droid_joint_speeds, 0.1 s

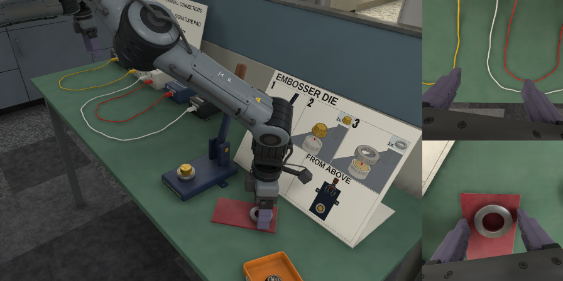R joints 20 45 -24 34 -55 -23 -101, 359 -594 27, 0 1 -100, -57 -82 -1, 74. L joints -28 -1 2 127 42 -96 134, 260 294 195, 7 -7 -99, -3 -100 7, 94. Torso joints 652. Base. Camera -87 -1030 655, 46 69 -56, 83 -56 0

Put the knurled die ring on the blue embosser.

[0.07, -0.06, -0.04, -0.18, 0.07, 0.05, -0.11, 0.21, 0.00, 0.00, 0.00, 0.00, 0.00, 0.00, 0.00, 0.00, 0.000, 0.000, 0.000, 0.00]
